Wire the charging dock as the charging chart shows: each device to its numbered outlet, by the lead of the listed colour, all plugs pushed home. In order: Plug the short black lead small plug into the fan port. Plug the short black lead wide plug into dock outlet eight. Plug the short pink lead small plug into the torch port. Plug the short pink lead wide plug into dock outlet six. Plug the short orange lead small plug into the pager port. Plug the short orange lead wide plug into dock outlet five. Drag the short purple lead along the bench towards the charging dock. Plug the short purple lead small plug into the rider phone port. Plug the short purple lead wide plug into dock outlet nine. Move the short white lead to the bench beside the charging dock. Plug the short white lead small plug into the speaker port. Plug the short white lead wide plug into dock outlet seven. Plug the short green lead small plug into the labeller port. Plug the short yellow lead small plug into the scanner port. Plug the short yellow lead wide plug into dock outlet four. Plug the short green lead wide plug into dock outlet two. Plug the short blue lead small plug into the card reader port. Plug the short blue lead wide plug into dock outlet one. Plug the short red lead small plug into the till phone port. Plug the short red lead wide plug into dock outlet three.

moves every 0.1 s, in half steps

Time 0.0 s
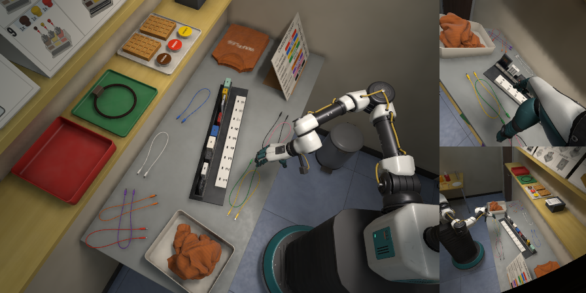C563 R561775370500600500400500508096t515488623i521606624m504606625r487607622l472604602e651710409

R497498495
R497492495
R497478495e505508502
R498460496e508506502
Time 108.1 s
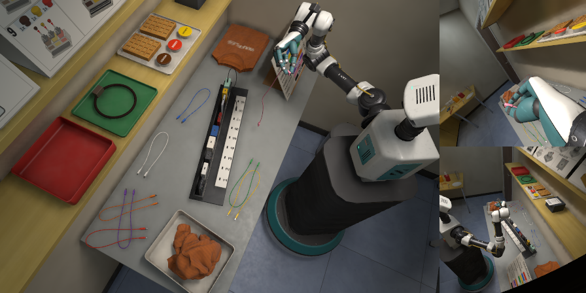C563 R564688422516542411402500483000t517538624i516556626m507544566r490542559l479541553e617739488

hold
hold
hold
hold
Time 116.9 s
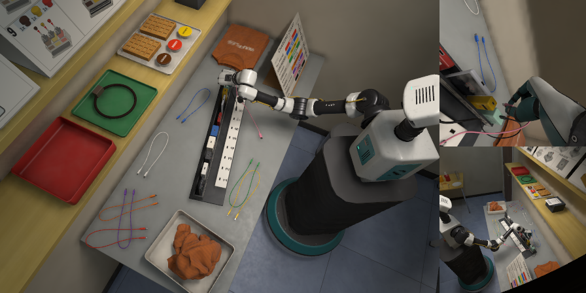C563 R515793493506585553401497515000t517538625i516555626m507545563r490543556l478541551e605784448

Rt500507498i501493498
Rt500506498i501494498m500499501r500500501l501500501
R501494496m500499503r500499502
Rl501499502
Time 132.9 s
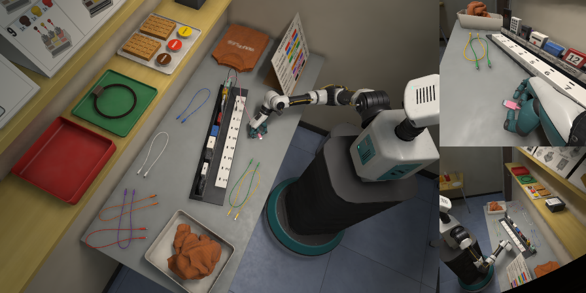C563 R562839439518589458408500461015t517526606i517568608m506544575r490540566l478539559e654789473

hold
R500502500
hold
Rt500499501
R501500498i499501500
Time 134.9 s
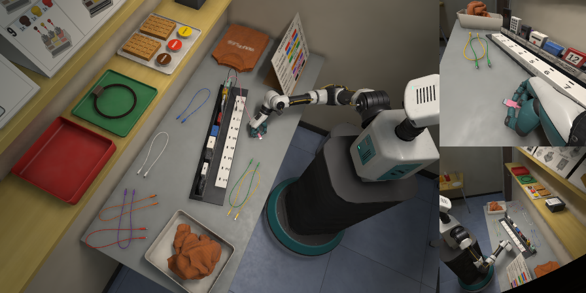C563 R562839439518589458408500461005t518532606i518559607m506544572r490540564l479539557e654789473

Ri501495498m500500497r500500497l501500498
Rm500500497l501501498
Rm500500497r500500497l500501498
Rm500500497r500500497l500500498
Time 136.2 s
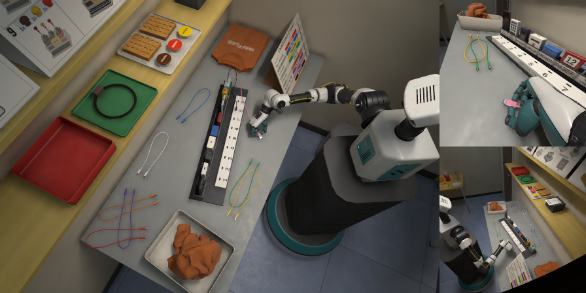C563 R562836439518589458408500461005t518533606i518560608m506545563r490542556l478542551e654787475

R501478498t500500499r500500503
R499484498m500500503l501499502
hold
hold
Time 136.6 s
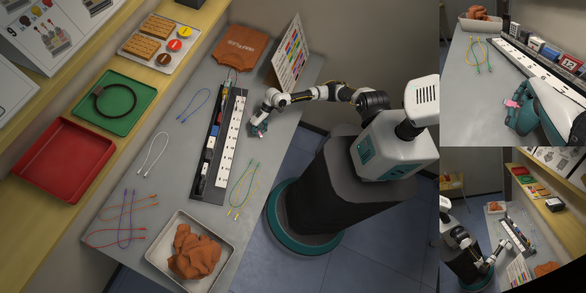C563 R562833439518589458408500461005t518532606i518559608m506544567r490542559l479540554e654786477

hold
R501480496509486508500t500502499i501496498
R500462494518472518500t500503499i501495497m500500499r500500499l500500499
R498444494524458526500t500504499m500500498r500501498l500501499
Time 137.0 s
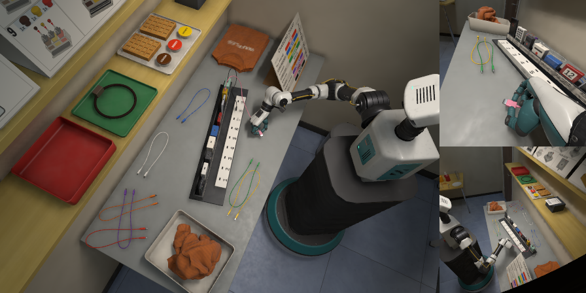C563 R562829439515593467414497450005t518532606i518559608m506544567r490542559l479540554e654784478

R494438495528454532500l500501498
R490436495529452535500i501494498m500500498r500501498
R484440496528454538500
R479444498529454542500
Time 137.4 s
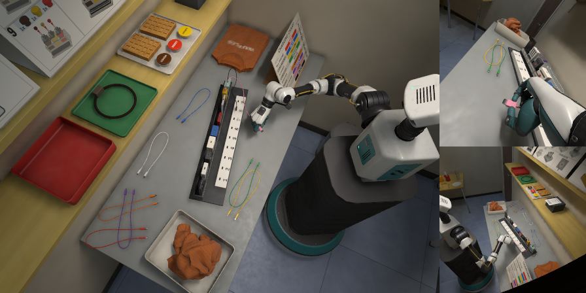C563 R559818440498599489436490424005t518532607i518559609m506544564r490543557l478541552e651779482

R473450499529456544500
R463458502528460546500
R456464504526464549500
R445474505523468552500t500504498i501494497m500500499
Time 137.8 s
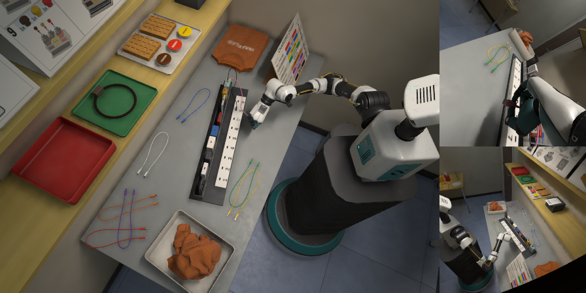C563 R550810441467595503463490408005t518532607i518559609m506544564r490543557l478541552e648778482

R438482508522472556500
R428492510523478558500
R422498512523484560500
R424504509521488558500t500505497i502493496r500500499l500500499
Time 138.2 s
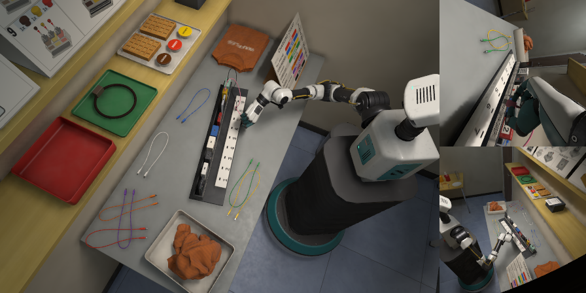C563 R534808444433574509480494402005t518532607i518559609m506544563r490543557l478541552e646785476

R432510509519494553500t500506497i502492496m500501499
R444510508517498543500t500507497i502491495
R456510504514502533500t500508496
R476506503510502520500t500509496i501490494
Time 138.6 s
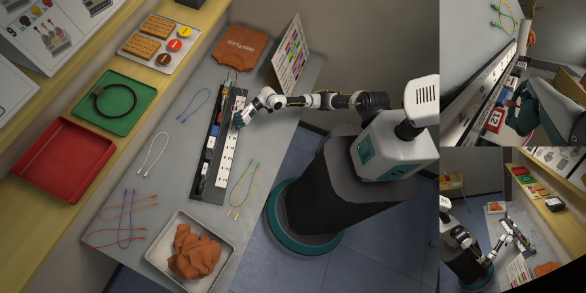C563 R522810446415551515482499402005t518533606i519559609m506545563r490542556l478541551e644793467

Rt500508496
Rt500505498i501493496r500501499
R501496498t500503498i501495497
hold
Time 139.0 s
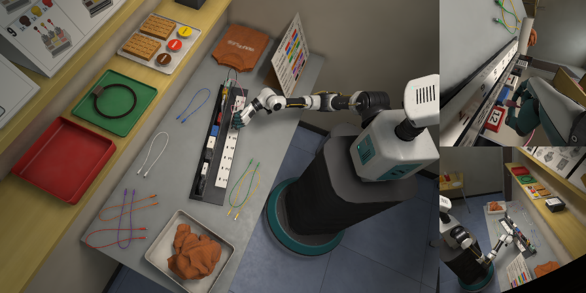C563 R522810446415550515482500402005t518533607i518559608m506545563r490543556l478541551e644794465

Rm500500501r500500501
Ri501494497
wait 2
R501514498501498502500
R503530497501496504500
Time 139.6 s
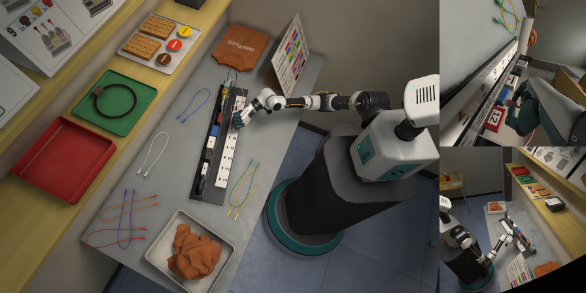C563 R522810446414550515482500402005t518533606i518559608m506545563r490543557l478541551e644794465

R503540497504496505500
R504538499504496505500
R503534497501496504500
R504526499501496502500
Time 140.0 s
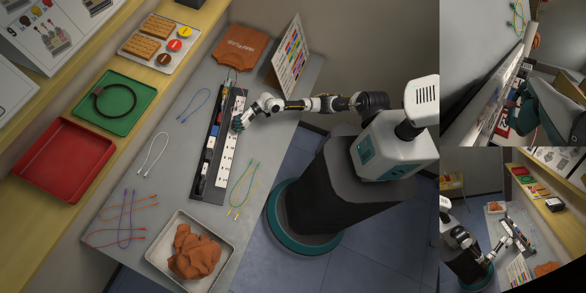C563 R522819446413547513485501401005t518533606i518559608m506545563r490543557l478541551e646796463

R501512498
hold
hold
R501496498
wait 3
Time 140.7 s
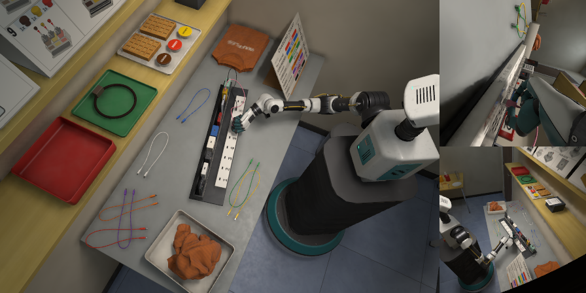C563 R522821446412546513486501401005t518533606i518559608m506545563r490543557l478541551e646796463

R501502498502504501500
R501506498504506499500
R501506496
R499502498502502499500
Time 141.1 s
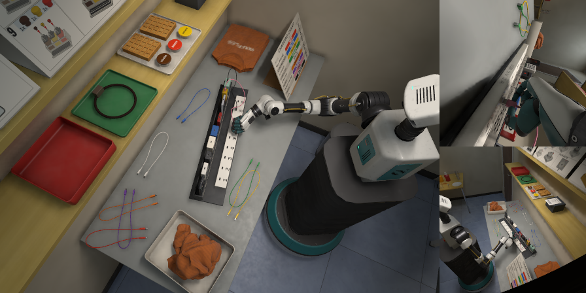C563 R522822446413547516484502401005t518533606i518559608m506545563r490543557l478541551e646798461

R498502499
hold
R498502499
R499502498
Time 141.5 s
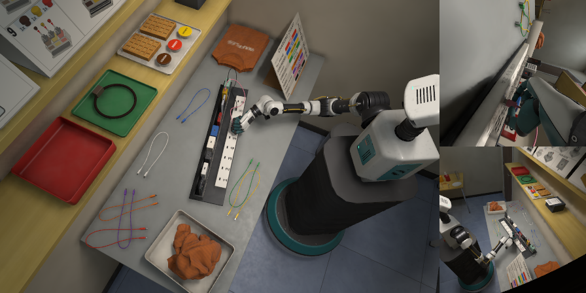C563 R522823446413546516483503401005t518533606i518559608m506545563r490543557l478541551e646798460

R501504498
R504506499t500504498i501493496
Rt500505498i501492496
Rt501506497i502491495m500500499r499500499
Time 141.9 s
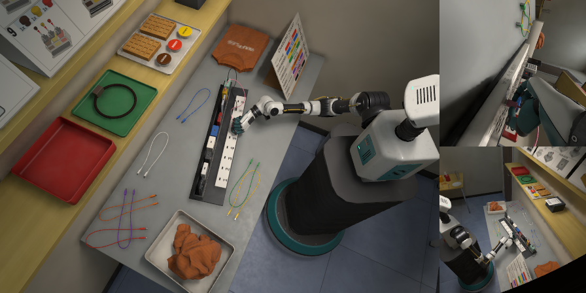C563 R522823446413546516483503401005t517533606i518559608m506545563r490543557l478541551e646798460

R499502498t501507497i502490495
Ri502489494
Rt501508496
hold
hold
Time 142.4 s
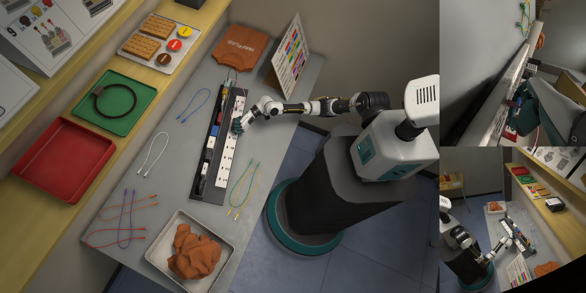C563 R522823446413546516483503401005t517533606i518559608m506545563r489543556l478541551e646798460

R502502499498500507500t502509496
R504502501496502514500
R504504501493512512500i503488493
R504508499493520506500
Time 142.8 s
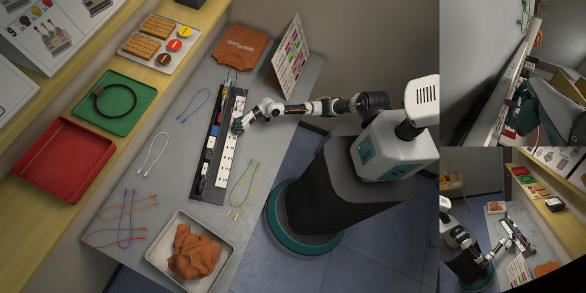C563 R522823446411541519479498402005t518533606i520559608m506545563r489543556l478541551e648799460

R501510498496508501500
R502510499498488499500
R501510504499474498500
R501510504500474500500
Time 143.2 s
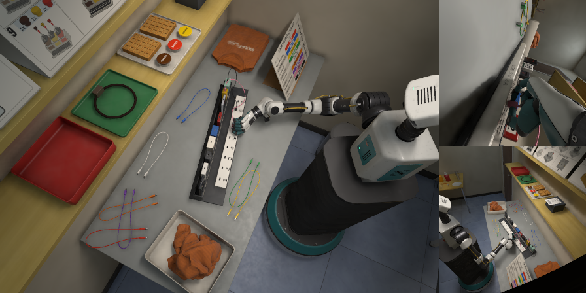C563 R522824446409541511486496401004t516533606i522559608m506545563r489543556l478541551e648797462

R501510504498494501500
R502510501498514499500
R502510501496518499500
R502510501
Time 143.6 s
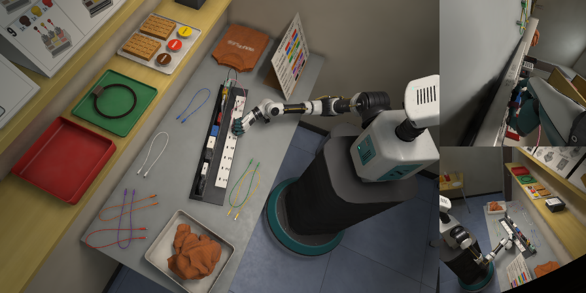C563 R522825446410541515481493402004t516533606i522559608m506545563r489543556l478541551e648798461

Rt504509496
R501508502
hold
hold
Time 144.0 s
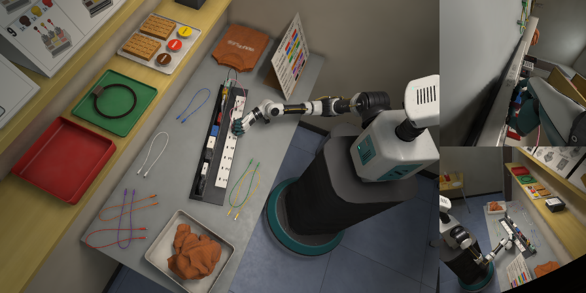C563 R522826446410540515481493402004t517533606i522559608m506545563r489543556l478541551e649798461

hold
R501502502t503507497i499490495
R501500502t501502499i499497499
R501498502t500499500i500501500
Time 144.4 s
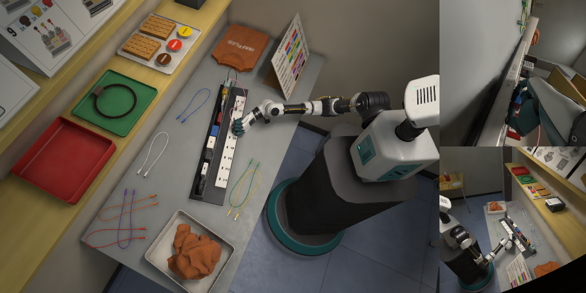C563 R523826446410541515481493402004t518533606i521559608m506545563r489543556l478541551e649798461

R499496502500500500500t500496501i501503500
R498496501t499494501i501505500
Rt500494500i499509500m500499505r500498504l500500503
Ri496508499m500498507r500499503l500499503
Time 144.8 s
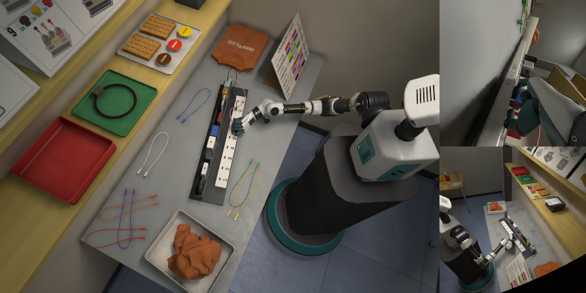C563 R522826447410541515480493402014t517527607i521566608m506545565r489542558l478541552e649798461

Ri497504499m500499508r501498507l501498506
Ri498500500m500500506r500500504l501499504
Ri499498500m500500505r500500504l500500503
Ri499499500r500500502l500500502
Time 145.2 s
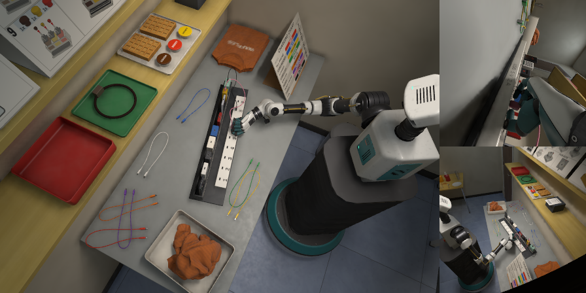C563 R522825447410541515481493402015t518526606i518568608m506544573r490541563l478540557e649798461

R501492498500500494500r500500502
R499484496500500485500i499500500r500500502
R494478495502502479500r500500502l501500501
R494476495503502474500r500499501l501500501
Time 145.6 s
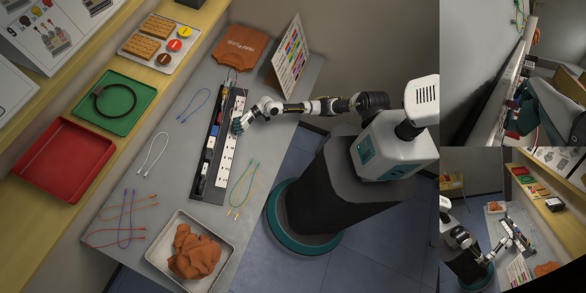C563 R522823446415550516479496402015t518526606i517568608m506543574r490541566l478539559e646798460

R495478497503502474500r500499501
R495476497502502477500
R497482497501502483500
hold
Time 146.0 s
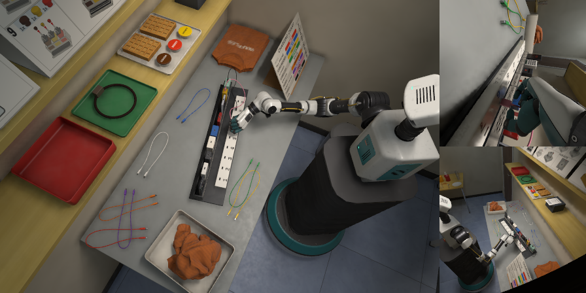C563 R521820446423561517478500402015t518526606i517568608m506543574r490540566l479539559e641798459

hold
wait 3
R499496498t500505500i501495500
R498498499
Ri501495500
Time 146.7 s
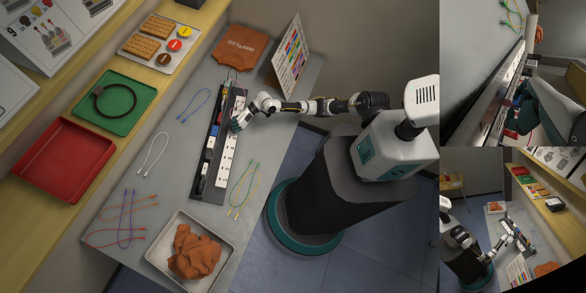C563 R521820446423561517478500402010t518529607i518564608m506543574r490540566l479539559e640798459

Ri500495500
Rt500501500i500495500
Rt500501500i500495500
Rt500503500i501495500
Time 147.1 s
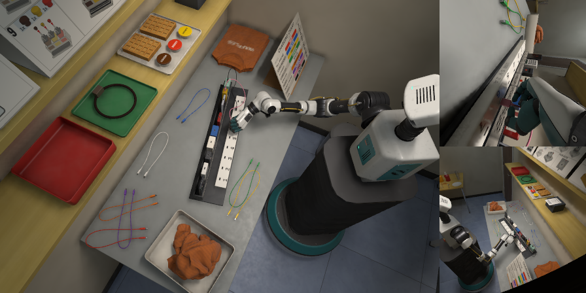C563 R521821446423561517478500402005t518532607i518559608m506543574r490540566l479539559e640798459

Rt500504500i501495500
Rt500500499i500499500
Rt500503498i500496498m500500499r500500499
Rt500507496i501493496m500500497r500500497l500500497
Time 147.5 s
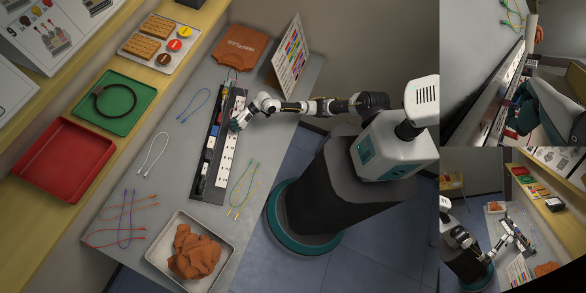C563 R521821446423561517478500402004t518532607i518557609m506543574r490540566l479539559e640798459

Rt501510496i502491495
Rm500500497r500500497
Rt501510495i502490494m500500497r500500497l501501498
Rm500500497l501501498
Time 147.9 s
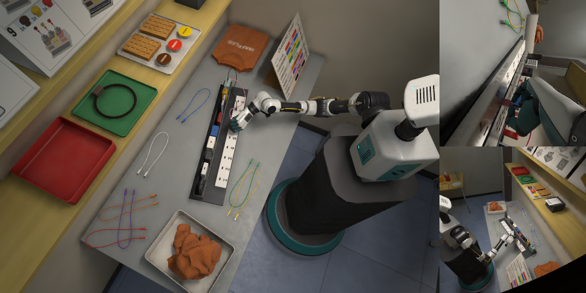C563 R521821446423561517478500402003t518533607i518558609m507544569r490540562l479540556e640798459

Rm500500497r500500497l501501498
hold
R499498498m500500497r500501497l500500498
R499502498
R499506498
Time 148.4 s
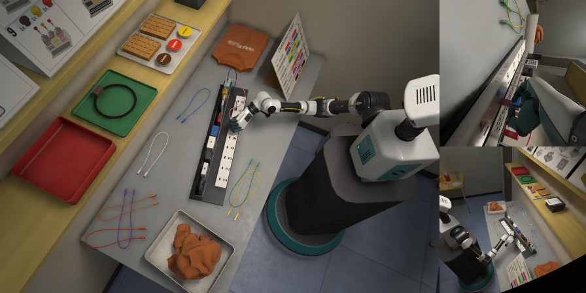C563 R521821446423561517478500402003t517533607i518558609m507544565r490541558l479541553e640798459

R501510498i502489494m500501498r500501498l500501498
R501512498
R502514499
R500514500t502510495m500501499r499501499
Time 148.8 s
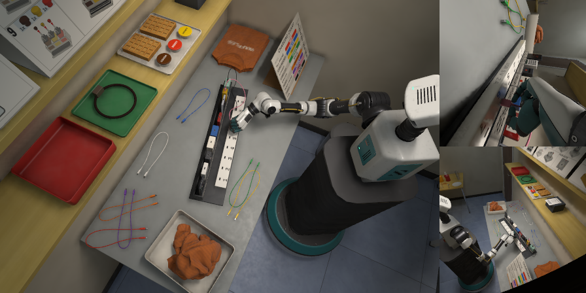C563 R521821446423561517478500402002t517534606i518556608m507545564r490542557l478542551e640798458

R501514502
hold
hold
R502506499
R502500499
